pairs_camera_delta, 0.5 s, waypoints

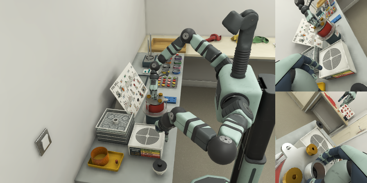R 119 32 1568, 8 84 54, -22 55 -81, 35, tips 13 15 104, 20 62 106, 5 63 105, -9 36 47. L 127 216 1161, 5 83 55, 31 51 -80, 41, tips 13 -2 104, 12 -76 106, 5 -37 63, -8 -34 56. Base. Camera 1118, -5 -83 -55

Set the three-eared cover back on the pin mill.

R: position x=+0 y=+7 z=+4 rotation rx=+0.0 ry=-0.4 rz=-0.2 grip=-15 thumb thumb_x=+3 thumb_y=+31 thumb_z=-10 index index_x=-2 index_y=-15 index_z=-3 middle middle_x=-1 middle_y=-16 middle_z=-6 ring ring_x=+0 ring_y=+0 ring_z=+0 | L: position x=+0 y=+0 z=+0 grip=-1 thumb thumb_x=-1 thumb_y=+0 thumb_z=+0 index index_x=+0 index_y=+1 index_z=+0 middle middle_x=+0 middle_y=+0 middle_z=+0 ring ring_x=+0 ring_y=+0 ring_z=-1 | base forward=+0 left=+0 turn_left=+0.0
